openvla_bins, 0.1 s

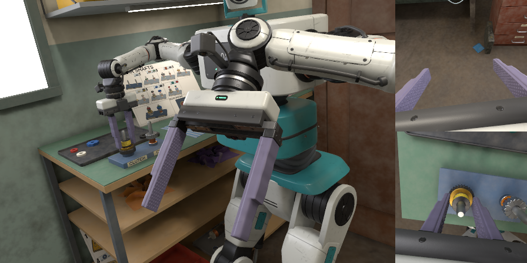R -254 38 1134, 13 94 31, 73 -31 61, 45. L -7 101 396, -33 89 -31, -80 -9 60, 128. Base. Camera 429, -14 -94 -31

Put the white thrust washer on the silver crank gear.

126 121 127 129 128 127 96 128 128 128 128 128 128 255 128 128 128
